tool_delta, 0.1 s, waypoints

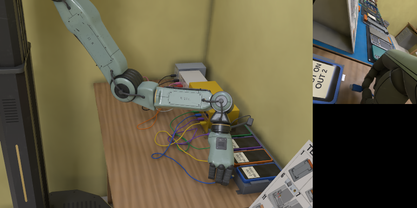R 259 801 917, 3 100 -1, -14 0 -99, 0, tips 18 47 129, 26 62 131, 8 53 84, -13 49 74. Base. Camera 830, 2 49 87, 100 -5 0

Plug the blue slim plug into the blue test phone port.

R468522501500502533501t505506497i501495497m500500500r500500500 B500500500
